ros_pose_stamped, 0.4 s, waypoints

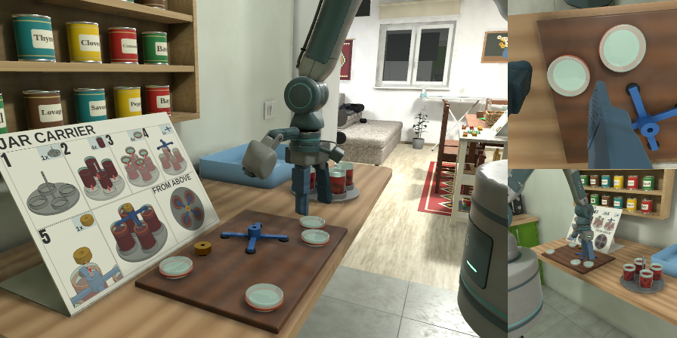R 482 -90 68, -1 0 -100, 51 86 -1, 66. Base. Camera 346 700 361, 29 -92 -25, -95 -30 0
pose: {position: {x: 0.4824, y: -0.0895, z: 0.0675}, orientation: {x: -0.263, y: -0.965, z: 0.003, w: 0.004}}
gripper: {position: 0.0657}
base: {forward: 0.0000, left: 0.0000, turn_left: 0.000}

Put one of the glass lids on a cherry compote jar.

pose: {position: {x: 0.4821, y: -0.0931, z: 0.0293}, orientation: {x: -0.264, y: -0.964, z: 0.000, w: 0.003}}
base: {forward: 0.0000, left: 0.0001, turn_left: 0.000}
